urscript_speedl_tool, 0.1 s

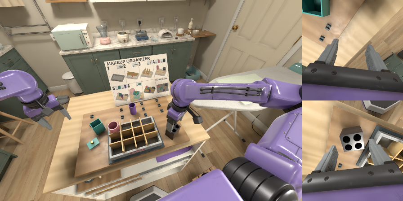R 114 457 292, 0 100 0, -68 0 -73, 76. L -415 419 279, 0 100 0, -72 0 -70, 66. Base. Camera 586, 0 71 70, 100 0 0

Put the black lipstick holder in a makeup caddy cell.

speedl(in_tool([-0.001, 0.000, 0.040, 0.00, 0.00, 0.00]), a=5) # right
rq_move(50) # right
speedl(in_tool([0.000, 0.000, 0.000, 0.00, 0.00, 0.00]), a=5) # left
rq_move(75) # left
set_base([0.000, 0.000, 0.00])
